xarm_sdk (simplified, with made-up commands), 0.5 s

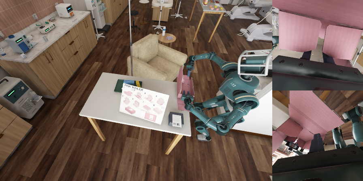R 422 -231 902, 1 66 -75, -64 -58 -51, 0. L 472 59 921, -1 -98 -18, 100 -1 3, 31. Base. Camera 826 972 1929, 13 -63 -76, -98 -20 0
right.set_servo_cartesian([422.4, -230.8, 902.0, -145.7, 24.2, -32.2])
right.set_gripper_position(0)
left.set_servo_cartesian([472.3, 58.8, 920.9, 171.3, 79.5, 80.8])
left.set_gripper_position(241)
base.move(0.0, 0.0, 0.0)

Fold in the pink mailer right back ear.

right.set_servo_cartesian([356.7, -214.5, 898.7, -145.9, 25.6, -32.4])
left.set_servo_cartesian([472.5, 59.4, 908.5, 176.3, 79.8, 85.6])
left.set_gripper_position(265)
base.move(0.2, 0.0, 0.0)
